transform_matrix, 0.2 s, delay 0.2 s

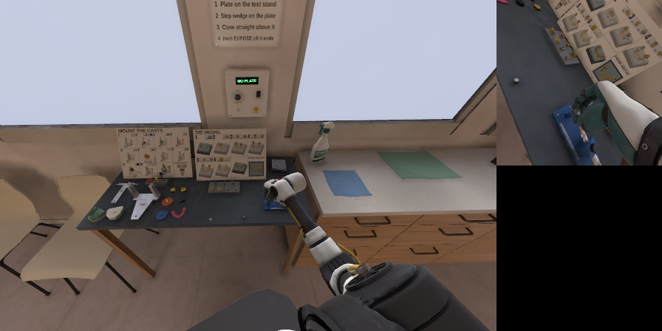R 488 -359 64, 0 0 -100, 99 15 0, 6, tips 13 36 124, 24 57 125, 7 57 125, -10 43 56, -22 42 51. Base. Head -26 41. Camera 66 -41 729, 68 -32 -65, -43 -90 0
matrix: -0.147 0.989 0.005 0.488 0.989 0.147 -0.005 -0.359 -0.005 0.004 -1.000 0.064; gripper: 0.006; thumb: 0.013 0.036 0.124; index: 0.024 0.057 0.125; middle: 0.007 0.057 0.125; ring: -0.010 0.043 0.056; little: -0.022 0.042 0.051
base: 0.000 0.000 0.000
head: -0.446 0.712

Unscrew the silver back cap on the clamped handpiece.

matrix: -0.804 0.595 0.005 0.489 0.595 0.804 0.004 -0.359 -0.001 0.006 -1.000 0.065; gripper: 0.000; thumb: 0.014 0.054 0.117; index: 0.022 0.049 0.121; middle: 0.006 0.050 0.122; ring: -0.010 0.043 0.055; little: -0.021 0.042 0.051
head: -0.444 0.711
